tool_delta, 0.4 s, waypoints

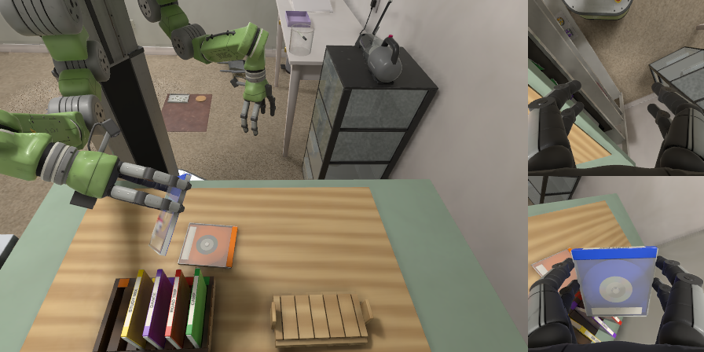R -153 389 294, 84 54 7, 49 -71 -51, 111, tips 19 -65 147, 18 62 147, -18 62 148, -18 -65 147. L 5 560 749, 9 99 -4, 47 -1 88, 100, tips 18 59 147, 18 -58 147, -18 -59 147, -18 59 147. Base. Camera 662, 3 75 67, 100 -4 0

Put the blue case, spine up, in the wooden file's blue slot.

R430492447479521555486t500512502i500480502m500484502r500520503 L500500500500500500501t500500500i500500500m500500500r500500500 B500500500
